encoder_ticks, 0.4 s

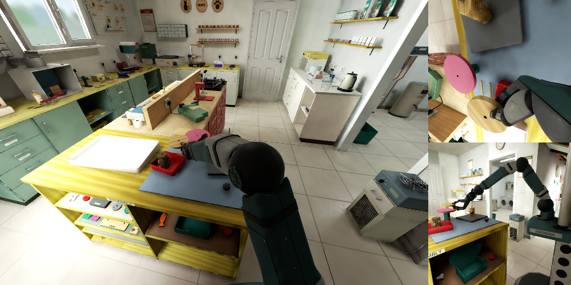R joints -29 29 97 2 170, 688 336 1039, 82 57 -3, 5 -12 -99, 5, tips 15 36 124, 21 57 126, 5 56 125. Torso joints 569. Base. Head 0 36. Camera 28 173 1537, 81 0 -59, -1 -100 0
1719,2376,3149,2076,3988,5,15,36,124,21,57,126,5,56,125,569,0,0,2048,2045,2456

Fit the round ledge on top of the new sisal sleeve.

1797,2283,3194,2128,3993,0,21,75,102,19,29,111,5,43,117,569,0,0,2048,2045,2457
